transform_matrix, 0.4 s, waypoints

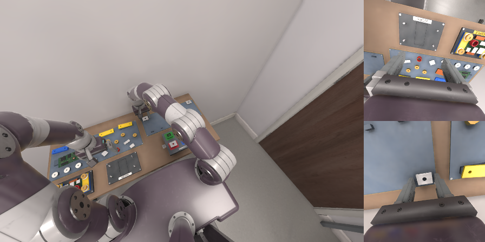R 568 -12 30, 0 0 -100, 1 100 0, 50. L 332 220 164, 0 0 -100, 0 100 0, 94. Base. Camera 6 -29 744, 49 -24 -84, -43 -90 0
right matrix: -1.000 0.005 0.002 0.568 0.005 1.000 0.000 -0.012 -0.002 0.000 -1.000 0.030; gripper: 0.050
left matrix: -1.000 0.000 0.002 0.332 0.000 1.000 0.003 0.220 -0.002 0.003 -1.000 0.164; gripper: 0.094
base: 0.000 0.000 0.000

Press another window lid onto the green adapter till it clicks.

right matrix: -1.000 0.005 0.003 0.569 0.005 1.000 0.001 -0.011 -0.003 0.001 -1.000 0.018
left matrix: -1.000 0.000 0.002 0.333 0.000 1.000 0.004 0.219 -0.002 0.004 -1.000 0.164
